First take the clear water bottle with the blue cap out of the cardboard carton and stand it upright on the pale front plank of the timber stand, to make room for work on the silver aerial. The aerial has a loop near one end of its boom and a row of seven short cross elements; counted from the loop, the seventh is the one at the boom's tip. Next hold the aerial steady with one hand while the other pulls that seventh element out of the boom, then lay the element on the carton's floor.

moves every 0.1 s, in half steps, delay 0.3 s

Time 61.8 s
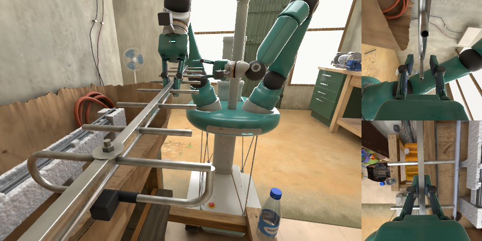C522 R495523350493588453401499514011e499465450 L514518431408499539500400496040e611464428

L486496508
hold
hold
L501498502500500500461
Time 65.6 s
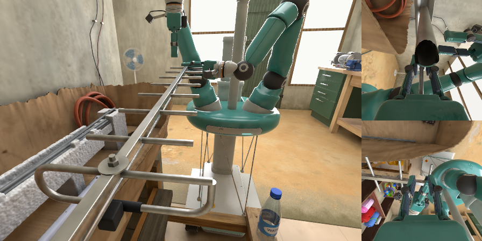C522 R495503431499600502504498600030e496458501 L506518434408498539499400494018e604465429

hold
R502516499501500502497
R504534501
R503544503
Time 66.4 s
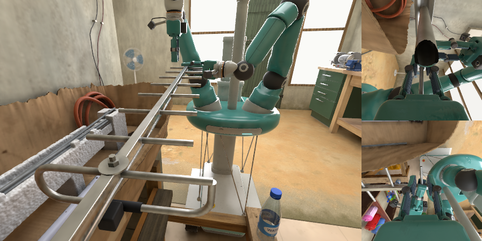C522 R496509436500600506513494599027e497458504 L506518434408498539499400494018e604465429

hold
hold
R501496502500500500473
hold
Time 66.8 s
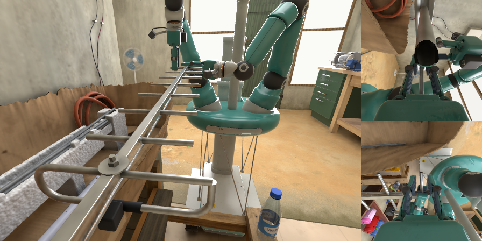C522 R496516436500600506513494599027e497458504 L506518434408498539499400494018e604465429

R500498500
hold
hold
hold
hold
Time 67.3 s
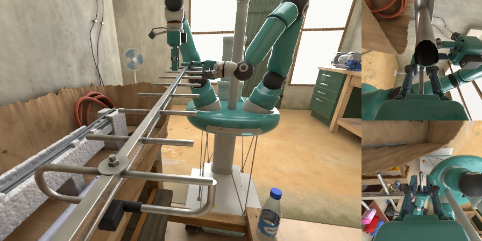C522 R496516436500600506513494599017e497458504 L506518434408498539499400494018e604465429

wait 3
R493498504
R485498504
R475496507
R472496505
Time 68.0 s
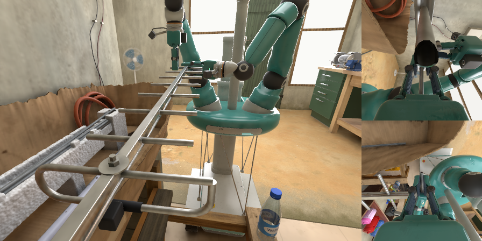C522 R496516436500600506514494599006e497458504 L506518434408498539499400494018e604465429

R462496506
R448498507
R439498510
R439496510
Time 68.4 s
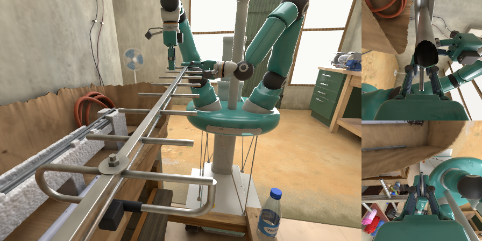C522 R491516437500600506514494599006e498458505 L506518434408498539499400494018e604465429

R448496507
R460498506
R478498504
hold
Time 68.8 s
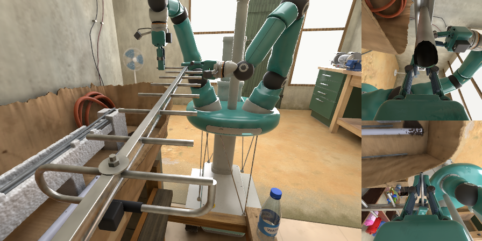C522 R479516438500600506514494599006e500457504 L506518434408498539499400495018e604465429

hold
hold
hold
hold
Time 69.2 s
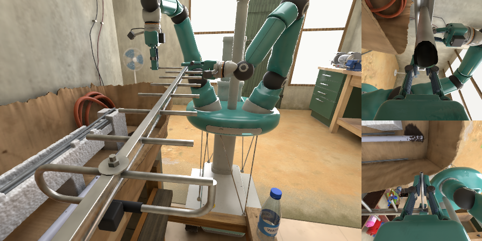C522 R474516439500600506513494599006e500457502 L506518434408498539499400495018e604465429

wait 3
R495502481500490500500
R488508456500478500500
R481518427498462499500
R473524406495450497500
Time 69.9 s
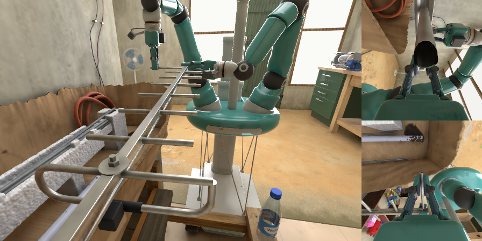C522 R474516439500600506513494599006e500457502 L506518434408498539499400495018e604465429

R469528392496444499500
R468530386494442500500
R467534384494442500500
R467538384494442500500
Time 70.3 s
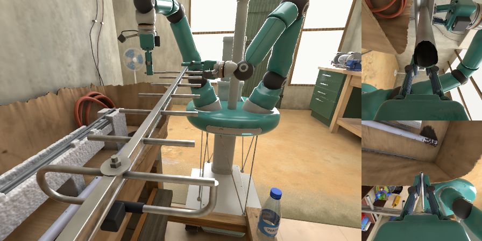C522 R469520422500600505483495598006e495457489 L506518434408498539499400494018e604465429

R468540386494440502500
R468542386494438502500
R469548390494440502500
R470558396495444503500
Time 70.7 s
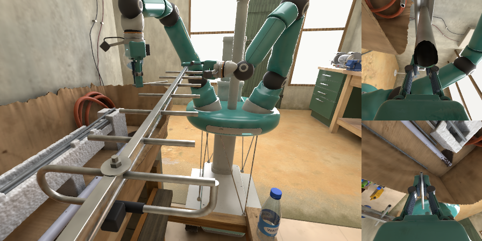C522 R463528397499600501443498582006e488463467 L506518434408498539499400494018e604465429

R474578416495454503500
R479598437497466503500
R486612462496482501500
R493618481
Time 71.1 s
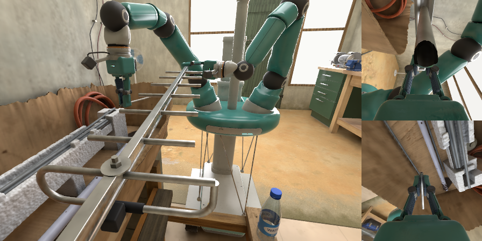C522 R456540374498600498414500552006e484476445 L506518434408498539499400494018e604465429

R496618493498498501500
R497610497
R498590499
R499568498
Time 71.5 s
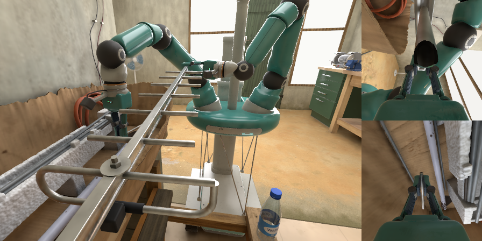C522 R454565367498600497409500541006e481488435 L506518434408498539499400494018e604465429

R500550500
R499540502
R501534502
R501528502
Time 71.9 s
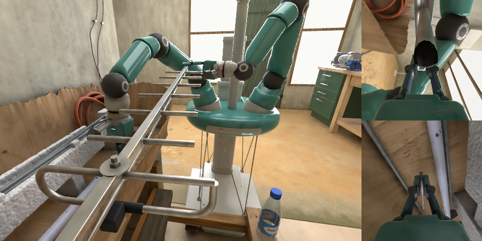C522 R454583366498600497409500541006e478496430 L506518434408498539499400494018e604465429

R501516502
hold
hold
hold
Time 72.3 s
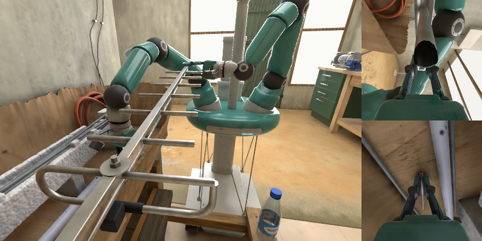C522 R454591366498600497409500541006e477499429 L506518434408498539499400494018e604465429

hold
R500496500500500500515
hold
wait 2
R501498502
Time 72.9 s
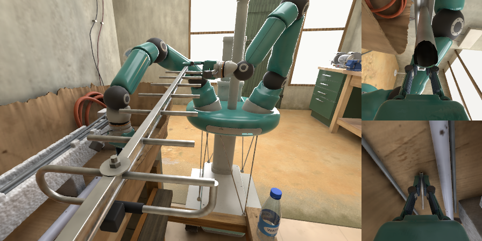C522 R453591366498600497409500541007e477500429 L506518434408498539499400494018e604465429

hold
R501494502
R500474500
R500452500500500500503
R501434502
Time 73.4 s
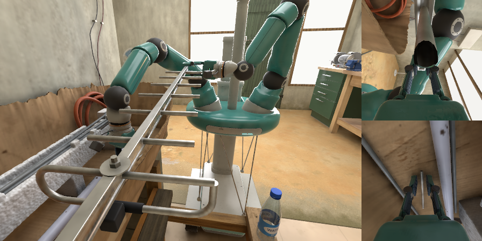C522 R453591366498600497409500541021e477500429 L506518434408498539499400494018e604465429

R502422501500500500506
R500402500
R500384500500500500503
R502372501496498501500
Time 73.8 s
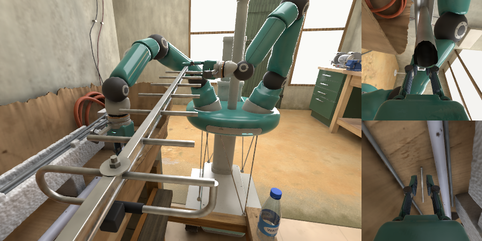C522 R453583366498600497409500541024e478496431 L506518434408498539499400494018e604465429

R502368501492494502500
R500366500488490503500
R502368499485488504504
R512370499482488503500
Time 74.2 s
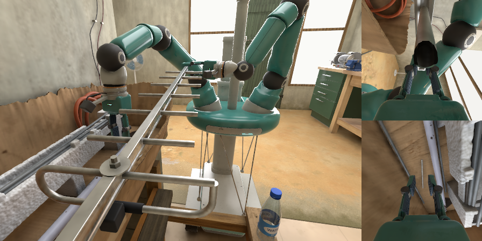C522 R454560366498600495409500541030e481487435 L506518434408498539499400494018e604465429

R528374497480486503500
R557390489479486506500
R587410483479484508500
R609436482479484508500
